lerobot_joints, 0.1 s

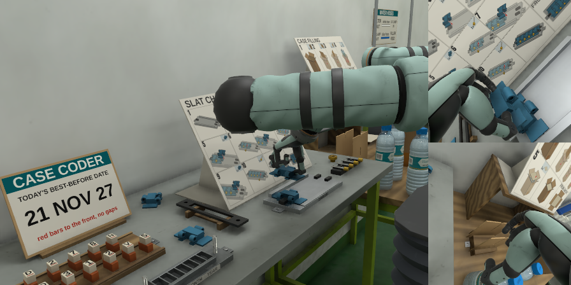R joints 47 90 -35 122 92 -109 125, 464 -405 151, 0 0 -100, 71 -70 0, 33, tips 13 8 92, 13 71 93, 5 37 62. L joints 84 50 -80 127 76 -103 130, 441 73 78, 0 0 -100, -100 4 0, 24, tips 13 -15 91, 13 -64 91, 5 -38 53. Torso joints 240. Base. Camera -29 846 395, 65 -71 -25, -74 -67 -5
{"right_j1.pos": 46.5, "right_j2.pos": 90.1, "right_j3.pos": -34.8, "right_j4.pos": 121.7, "right_j5.pos": 91.7, "right_j6.pos": -108.6, "right_j7.pos": 124.6, "right_grip.pos": 41, "right_thumb_x.pos": 12.7, "right_thumb_y.pos": 8.0, "right_thumb_z.pos": 92.1, "right_index_x.pos": 12.6, "right_index_y.pos": 71.0, "right_index_z.pos": 92.7, "right_middle_x.pos": 5.3, "right_middle_y.pos": 36.5, "right_middle_z.pos": 62.3, "left_j1.pos": 83.8, "left_j2.pos": 49.6, "left_j3.pos": -80.2, "left_j4.pos": 127.1, "left_j5.pos": 76.0, "left_j6.pos": -103.2, "left_j7.pos": 129.8, "left_grip.pos": 29, "left_thumb_x.pos": 13.2, "left_thumb_y.pos": -14.7, "left_thumb_z.pos": 90.7, "left_index_x.pos": 13.4, "left_index_y.pos": -64.1, "left_index_z.pos": 91.2, "left_middle_x.pos": 5.2, "left_middle_y.pos": -37.9, "left_middle_z.pos": 52.7, "t1.pos": 239.7, "forward.pos": 0.0, "left.pos": 0.0, "turn_left.pos": 0.0}

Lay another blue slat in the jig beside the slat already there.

{"right_j1.pos": 46.7, "right_j2.pos": 90.5, "right_j3.pos": -34.5, "right_j4.pos": 121.9, "right_j5.pos": 92.2, "right_j6.pos": -108.7, "right_j7.pos": 124.7, "right_grip.pos": 41, "right_thumb_x.pos": 12.6, "right_thumb_y.pos": 8.4, "right_thumb_z.pos": 91.9, "right_index_x.pos": 12.7, "right_index_y.pos": 71.3, "right_index_z.pos": 92.6, "right_middle_x.pos": 5.3, "right_middle_y.pos": 36.6, "right_middle_z.pos": 61.7, "left_j1.pos": 85.8, "left_j2.pos": 40.0, "left_j3.pos": -83.2, "left_j4.pos": 122.4, "left_j5.pos": 76.8, "left_j6.pos": -107.6, "left_j7.pos": 137.8, "left_grip.pos": 10, "left_thumb_x.pos": 14.1, "left_thumb_y.pos": -24.2, "left_thumb_z.pos": 88.7, "left_index_x.pos": 14.5, "left_index_y.pos": -54.8, "left_index_z.pos": 88.8, "left_middle_x.pos": 5.2, "left_middle_y.pos": -37.4, "left_middle_z.pos": 52.9, "t1.pos": 237.5, "forward.pos": 0.0, "left.pos": 0.1, "turn_left.pos": 0.0}
